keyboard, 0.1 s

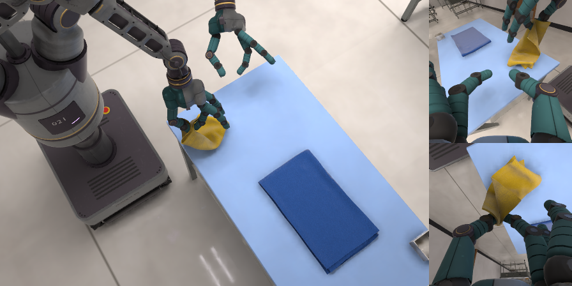R -152 1448 659, 8 96 -28, 97 -1 26, 1, tips 0 -18 233, 37 124 232, 0 12 235, -37 124 232. L 0 1452 908, 8 44 -89, -98 18 1, 45, tips 0 38 232, 37 -165 206, 0 -35 235, -37 -165 206. Camera 2396, -4 93 37, 100 5 0

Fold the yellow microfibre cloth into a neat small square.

R> d3 r1 s1 e2 x1 index 0 0 1 L> a20 r2 s9 k1 q2 l1 x1
